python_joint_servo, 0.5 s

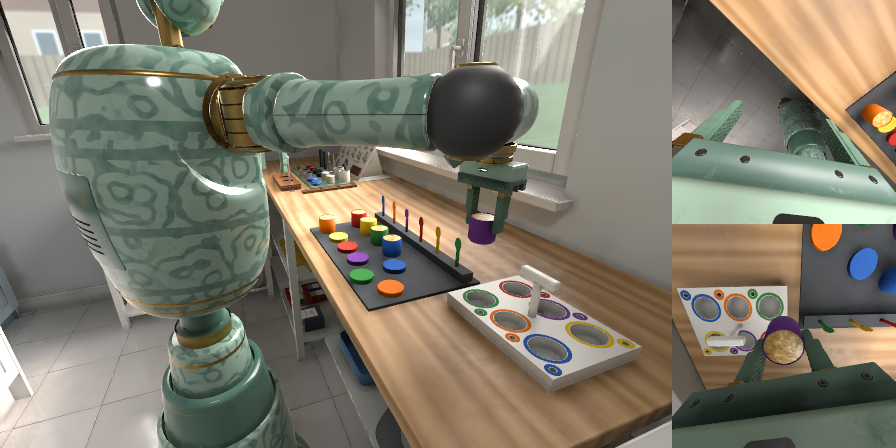R joints 99 90 -96 107 124 -106 68, 369 -494 177, 0 2 -100, 31 95 2, 49. L joints 78 52 -67 104 126 -126 93, 469 279 188, 0 0 -100, 0 -100 0, 110. Torso joints 368. Base. Camera -270 -686 419, 69 63 -36, 66 -75 -4
right.servo_j([1.732, 1.569, -1.676, 1.865, 2.157, -1.844, 1.195])
right.gripper.move(0.049)
left.servo_j([1.354, 0.912, -1.161, 1.814, 2.203, -2.207, 1.630])
left.gripper.move(0.110)
torso.move(0.368)
base.move(0.000, 0.000, 0.000)

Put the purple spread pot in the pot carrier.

right.servo_j([1.720, 1.541, -1.599, 1.451, 2.210, -1.934, 0.864])
right.gripper.move(0.047)
